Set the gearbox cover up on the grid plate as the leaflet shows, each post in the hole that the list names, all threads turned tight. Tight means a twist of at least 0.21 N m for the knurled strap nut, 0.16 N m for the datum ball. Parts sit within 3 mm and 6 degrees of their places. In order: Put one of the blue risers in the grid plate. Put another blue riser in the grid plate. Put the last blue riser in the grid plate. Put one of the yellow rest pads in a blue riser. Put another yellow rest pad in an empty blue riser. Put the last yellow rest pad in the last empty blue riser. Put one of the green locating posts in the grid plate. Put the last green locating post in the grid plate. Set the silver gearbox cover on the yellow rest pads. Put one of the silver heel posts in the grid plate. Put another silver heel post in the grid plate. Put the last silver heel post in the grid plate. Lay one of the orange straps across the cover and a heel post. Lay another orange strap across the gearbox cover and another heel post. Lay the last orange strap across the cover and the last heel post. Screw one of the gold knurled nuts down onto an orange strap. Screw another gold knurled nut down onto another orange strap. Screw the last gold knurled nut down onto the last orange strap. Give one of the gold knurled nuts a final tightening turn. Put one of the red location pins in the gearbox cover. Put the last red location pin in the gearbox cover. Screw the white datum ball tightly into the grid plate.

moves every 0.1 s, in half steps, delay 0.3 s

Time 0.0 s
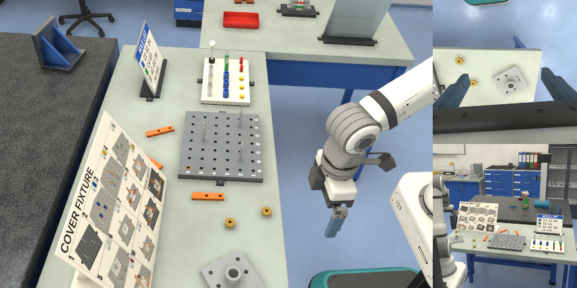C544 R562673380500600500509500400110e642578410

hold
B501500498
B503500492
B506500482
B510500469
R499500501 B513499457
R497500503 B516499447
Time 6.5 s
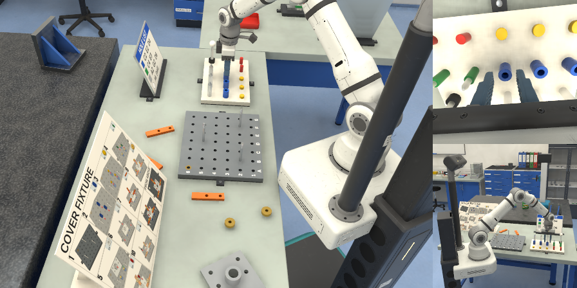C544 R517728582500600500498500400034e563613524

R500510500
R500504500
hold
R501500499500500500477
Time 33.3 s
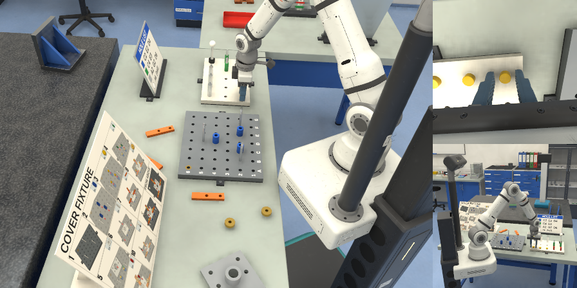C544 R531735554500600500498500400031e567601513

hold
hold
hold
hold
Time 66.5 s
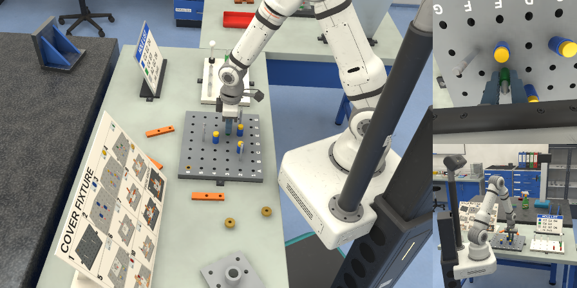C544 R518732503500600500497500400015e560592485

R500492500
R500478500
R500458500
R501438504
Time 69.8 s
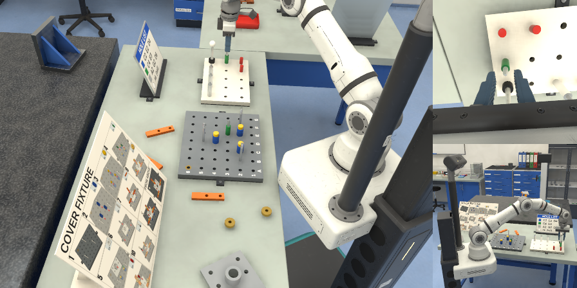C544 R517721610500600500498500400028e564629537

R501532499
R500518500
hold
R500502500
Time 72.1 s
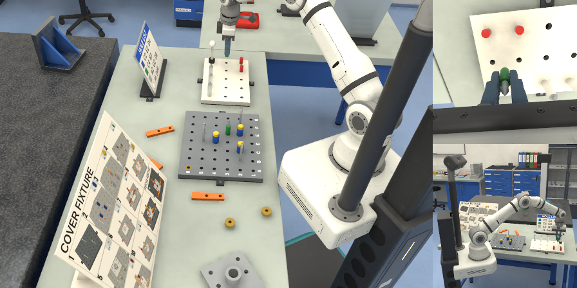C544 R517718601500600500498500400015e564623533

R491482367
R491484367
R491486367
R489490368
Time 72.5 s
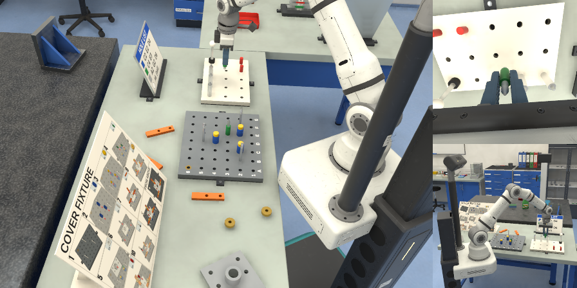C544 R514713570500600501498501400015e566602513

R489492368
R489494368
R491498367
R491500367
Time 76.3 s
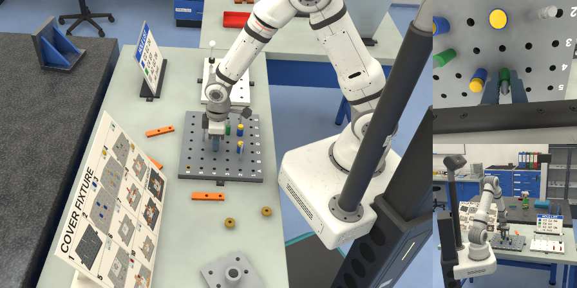C544 R507732484500600500498500400016e554594474

R500470500
R501448499
R502432496
R504434472500502500500
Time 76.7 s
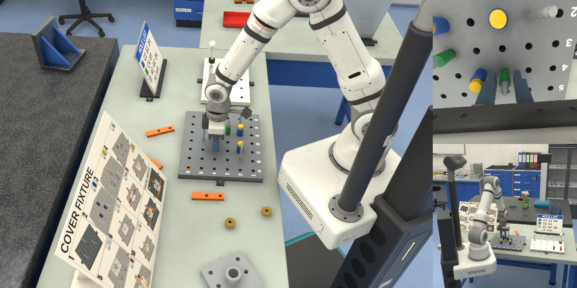C544 R507731484500600500498500400025e556592473

R507454434500504500500
R511474400500506500500
R513486382500508500500
R513494373500510500533
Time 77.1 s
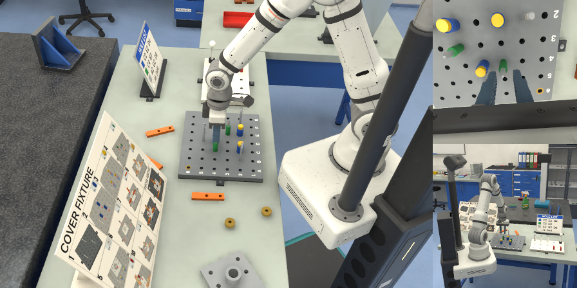C544 R508719481500600500497500400025e564587471

R515498369500510500500
R513500367499508499500
R515504369497508500500
R513506367497510500500
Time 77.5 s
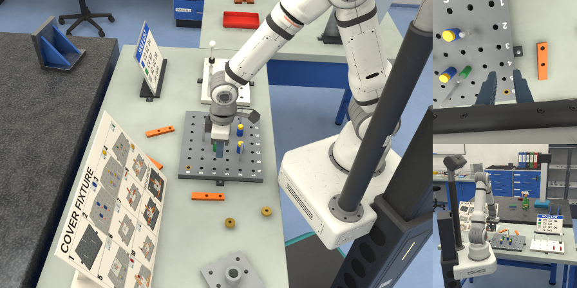C544 R511715454500600501490501400025e569584457

R515508366499510501500
R515512366500508500500
R515514369499508499500
R513516370497510500500
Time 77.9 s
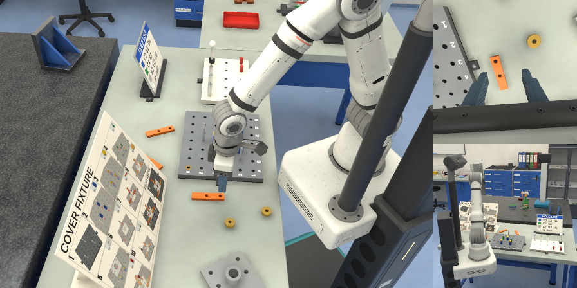C544 R513715430500600501485501401056e569585448

R512518369497510500500
R513522373497508500500
R513528387499508501500
R509530413499506501500
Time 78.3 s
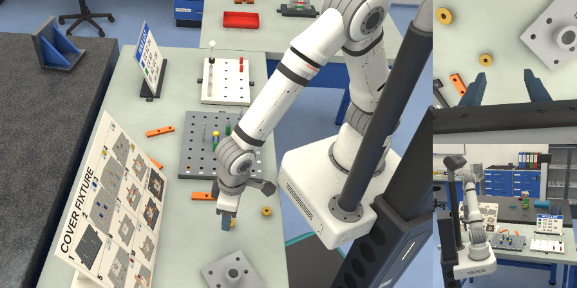C544 R516718402500600501478501402058e568589434

R505530444
R501526472499502499500
R500520489
R500512497
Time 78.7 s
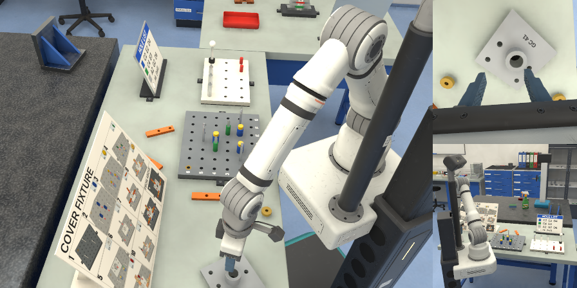C544 R519724377500600501472501404058e565597418

hold
hold
hold
R500512500
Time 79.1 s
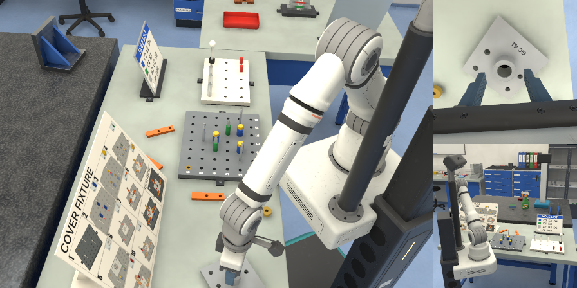C544 R519728374500600500472500404058e564599417

R503526500
R503532500
R500528500
R500522500
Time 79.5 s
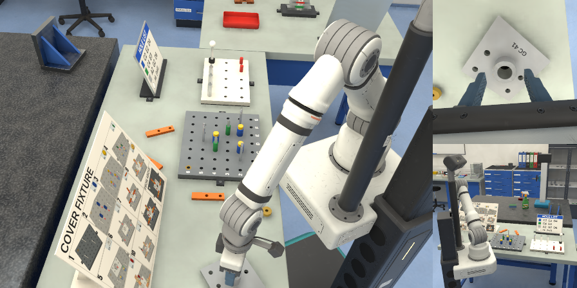C544 R520730374500600500472500404058e563601415

R500512500
hold
hold
R500500500500500500472
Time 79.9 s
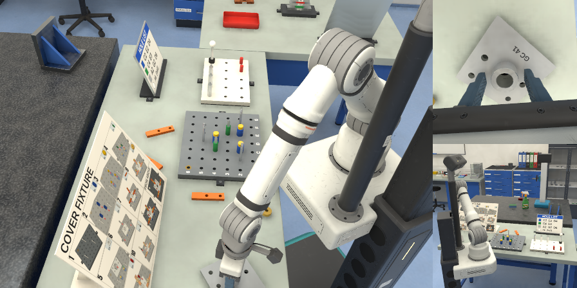C544 R520735374500600500472500404058e561603414

hold
hold
hold
hold
hold
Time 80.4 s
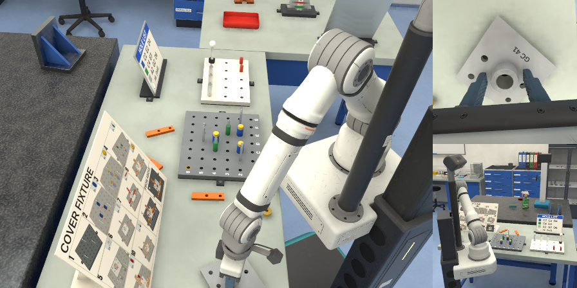C544 R520735374500600500472500404050e561603414

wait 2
R500484506500498500500
R499464517500496500500
R498448548499488501500
R498442583499480501500
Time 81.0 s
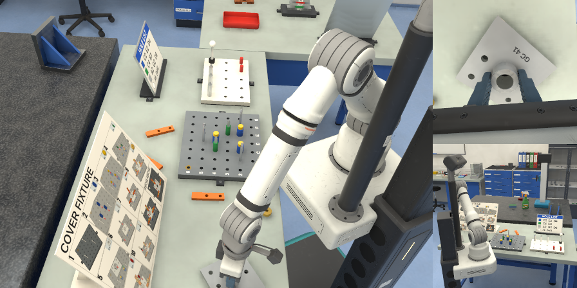C544 R520735374500600500472500404040e561603414

R497446609500474500500
R498450619501472499500
R497456623501470499500
R497460626500470500500
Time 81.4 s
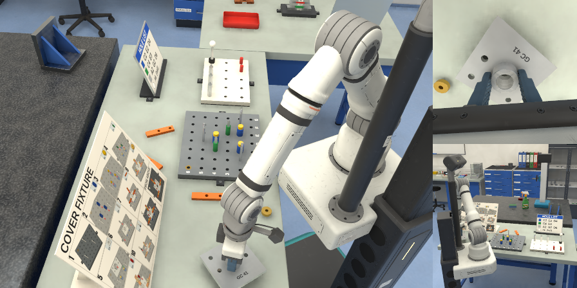C544 R520727384500600499480499402040e564596422

R497464626500468500500
R497464626501468501500
R497466626501468501500
R497470629501468501500
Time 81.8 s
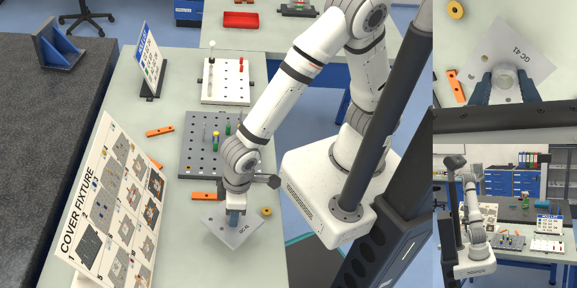C544 R519717413500600499505499400040e572585443

R497472629501470499500
R498474630501470499500
R497478629501468501500
R498482630501468501500
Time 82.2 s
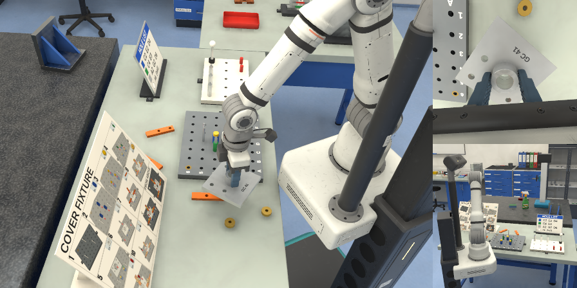C544 R518711440500600499528499404040e578581455

R497486631503468500500
R495492630501468499500
R496504619501470499500
R498516600501476501500
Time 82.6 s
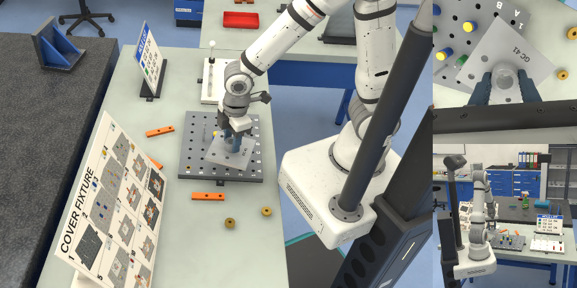C544 R518707468500600499549499413040e581580465

R498526565501484501500
R499528534
R498522513501496499500
R500514503
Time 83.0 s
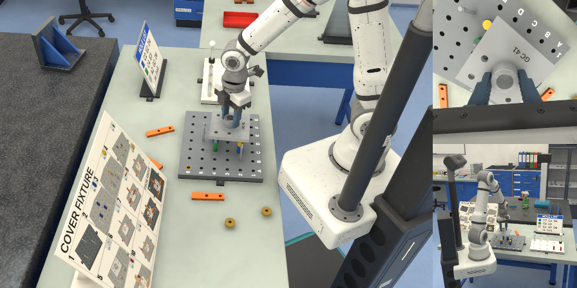C544 R518709491500600499565500424040e577582473

R500504500
hold
hold
hold
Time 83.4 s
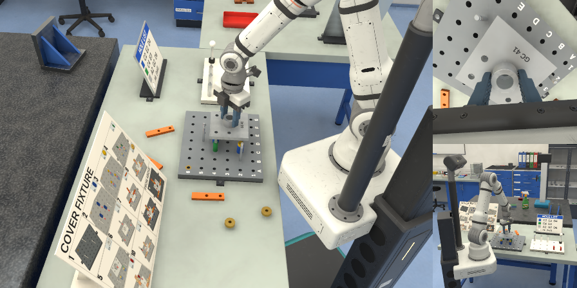C544 R518714493500600500567500426040e573583475

R500498500
R501500499
R501504499
R500508500
R500508500
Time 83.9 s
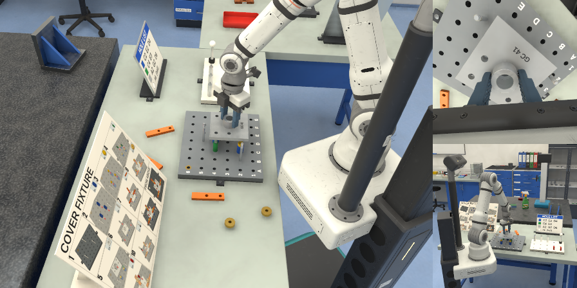C544 R518714494500600500567500426040e573583475

R500508500
R501508499
R501508499
R500508500
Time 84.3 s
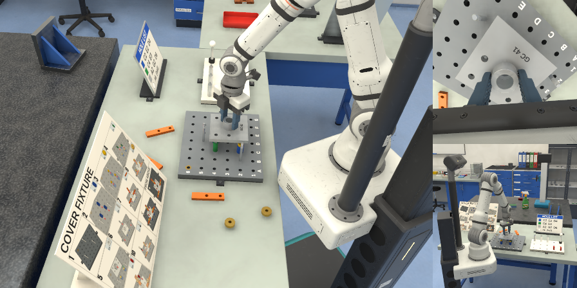C544 R518717493500600500567500426040e571584475

R500508500
R500508500
R500508500
hold
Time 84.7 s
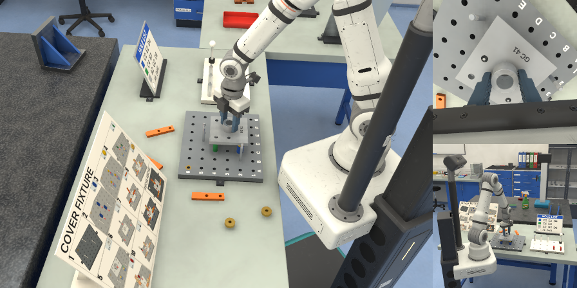C544 R518719493500600500567500426040e570585476

R500496500
hold
hold
hold
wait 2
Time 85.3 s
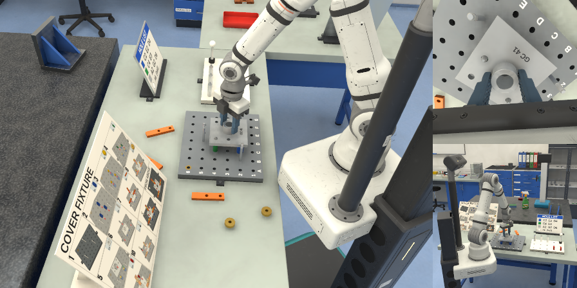C544 R517720493500600500567500426040e568586476

R501500499500500500510
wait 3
R500498500
R500486500
R500466503
R496454520500508500500
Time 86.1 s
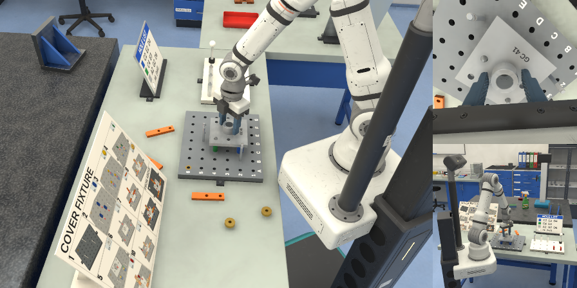C544 R518720493500600500567500426050e568586476

R488452543500516500500
R479464580500528500500
R470478609500538500500
R466490625500544500500
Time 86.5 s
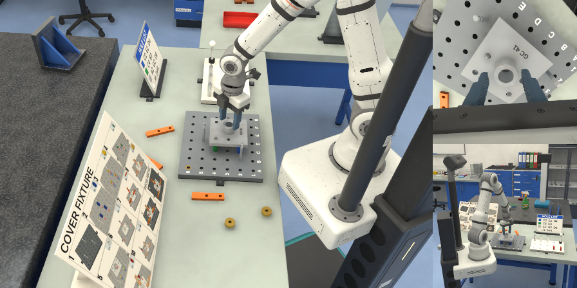C544 R517714495500600500566500425050e573584475

R464498629500546500478
R464506629500546500500
R466514628503546500500
R467522620503544500500
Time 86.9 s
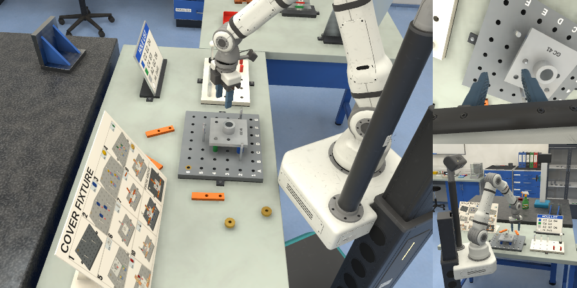C544 R512709516500600499545500411050e571586484

R471528606500538500500
R479534577500528500500
R488536546503518500500
R495526521
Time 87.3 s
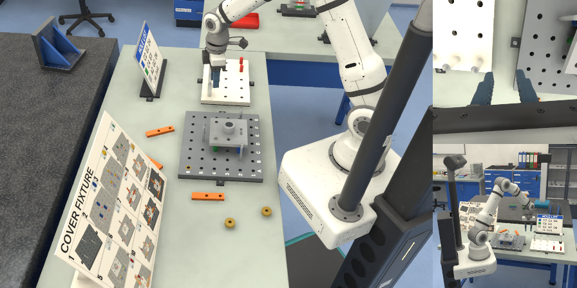C544 R504712546500600499509499400028e561598502

R497516506501502501500
R500510500
hold
hold
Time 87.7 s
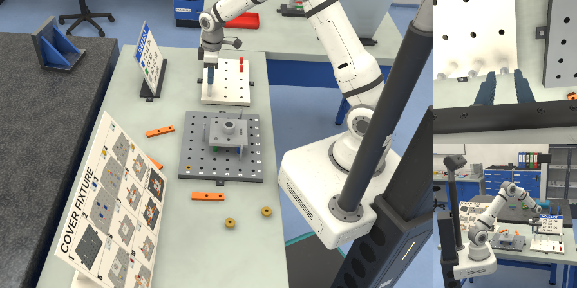C544 R501718555500600500498500400028e558604507

R499498499
hold
hold
R500518500
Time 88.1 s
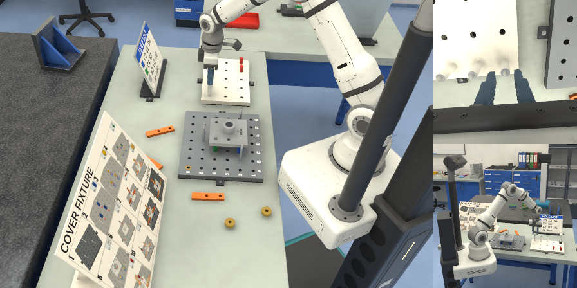C544 R501719555500600500498500400028e558604507

R500538500
R499546499
R500542497
R501528499
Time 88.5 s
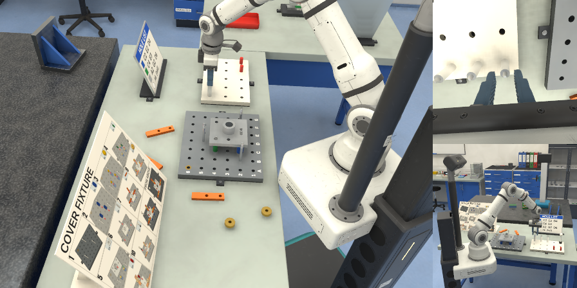C544 R501723555500600500498500400028e556606508

R500516500
R500506500
hold
hold
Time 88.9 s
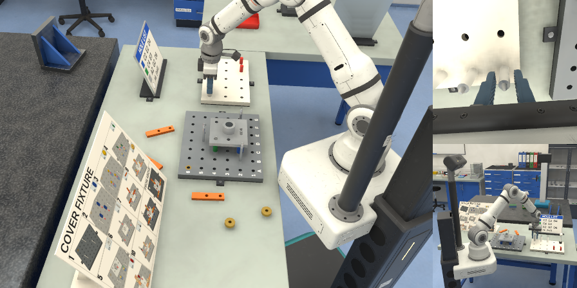C544 R501729554500600500498500400028e554608510

R500498500500500500480
hold
hold
hold
hold
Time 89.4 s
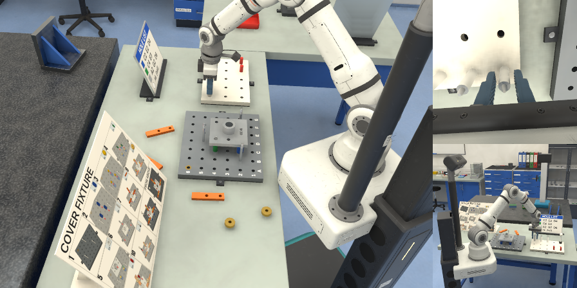C544 R501730554500600500498500400027e554609510

R500500500
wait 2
R500486500
R500470500
R500458500
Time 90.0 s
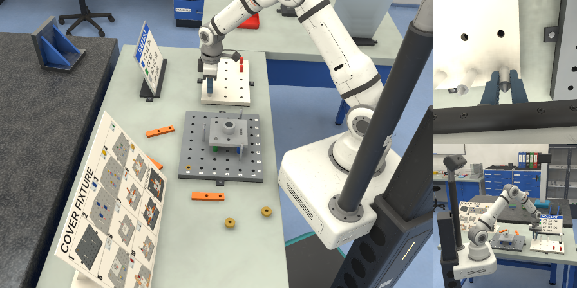C544 R501730554500600500498500400015e554609510

R500456494
R494454473
R488456443
R481464409
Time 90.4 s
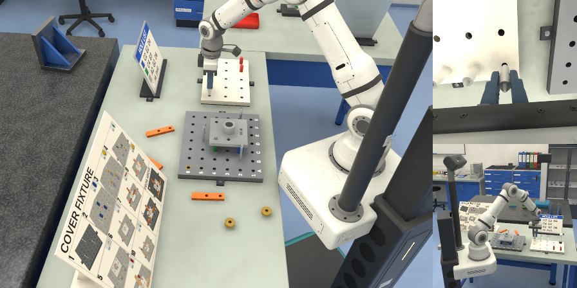C544 R501722554500600500498500400015e557605508

R475478384
R472492373
R472500373
R472508373
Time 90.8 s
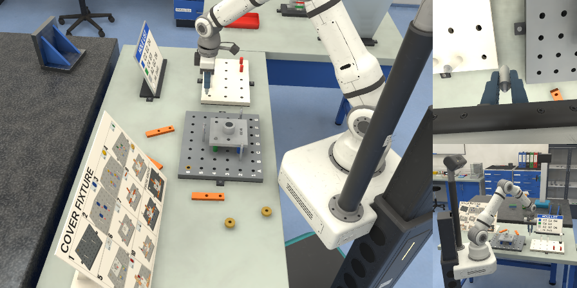C544 R497715537500600500498500400015e558598497

R472514376
R476522386
R479530404
R485534434
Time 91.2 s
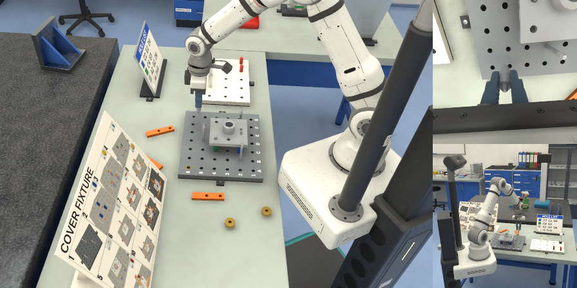C544 R491717509500600500498500400015e555595484

R491532464
R498524486
R500514497
hold
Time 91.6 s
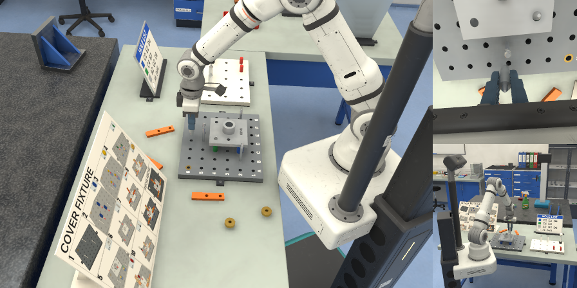C544 R488722495500600500498500400015e551597478

hold
hold
R500500500
R501504499
R501506499
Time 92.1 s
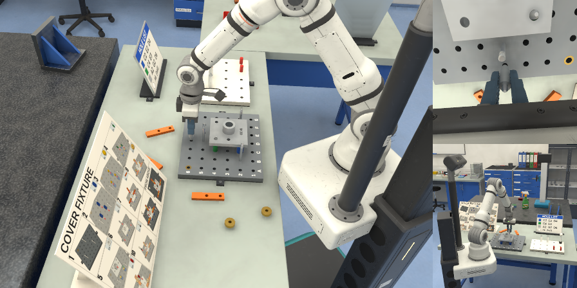C544 R488725494500600500498500400015e549599478

R500504500
R500504500
hold
R500504500
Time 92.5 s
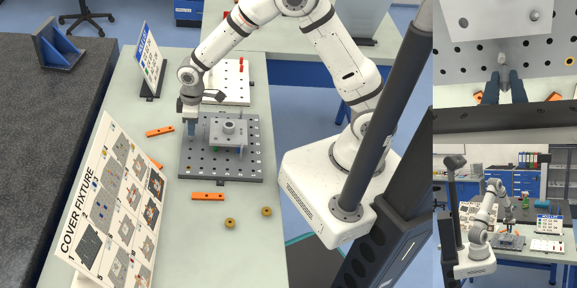C544 R488726494500600500498500400015e548599478

R500506500
R500508500
R500510500
R500510500
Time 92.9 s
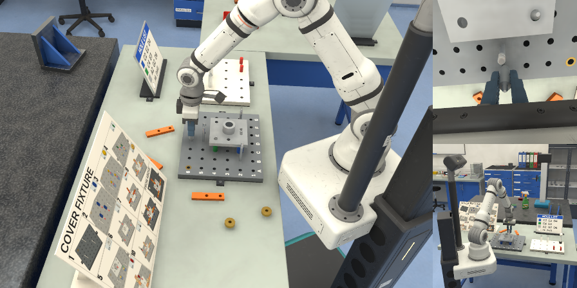C544 R488727494500600500498500400015e548599478

R500510500
R500506500
hold
R501502499
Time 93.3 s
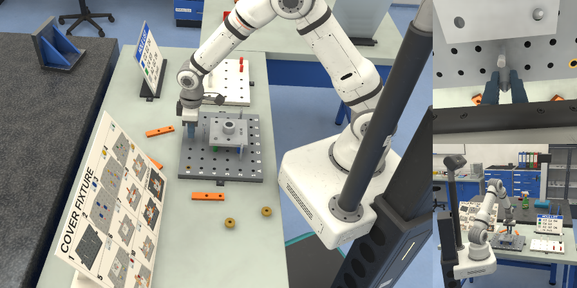C544 R488729494500600500498500400015e547600479

hold
hold
R500500500
hold
hold
hold
R500500500500500500510
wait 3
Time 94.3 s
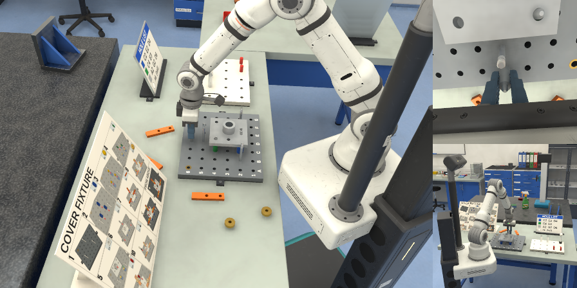C544 R488730494500600500498500400015e546601479

R500492500
R500474500
R501452504
R504434513
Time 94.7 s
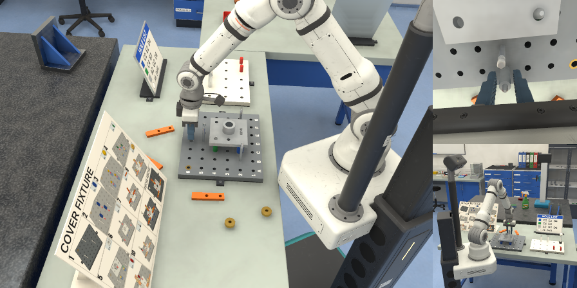C544 R488730494500600500498500400025e546601479

R507434534
R514448574
R520464610
R522476630
